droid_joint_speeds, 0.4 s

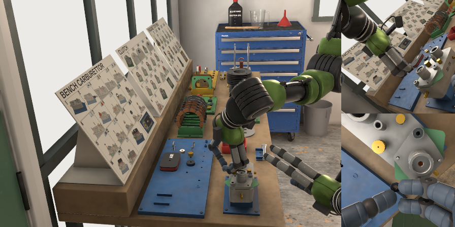R joints -40 15 84 -44 -100 -93, 496 15 101, 3 -5 -100, -58 81 -6, 1, tips 0 -10 129, 12 9 131, -12 6 130. L joints 31 -19 101 59 -108 -63, 380 137 163, 56 -83 6, -51 -40 -76, 126, tips 0 75 145, 12 -74 147, -12 -74 147. Torso joints 776. Base. Camera 622 869 608, 1 -93 -37, -100 1 -6

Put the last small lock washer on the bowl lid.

[-0.06, 0.06, -0.08, 0.00, -0.03, 0.06, 1.00, 0.000, 0.000, 0.000, 0.000, 0.000, 0.000, 0.000, 0.000, 0.000, 0.00, 0.00, 0.00, 0.00, 0.00, 0.00, 0.00, 0.000, 0.000, 0.000, 0.000, 0.000, 0.000, 0.000, 0.000, 0.000, 0.000, 0.000, 0.000, 0.000]
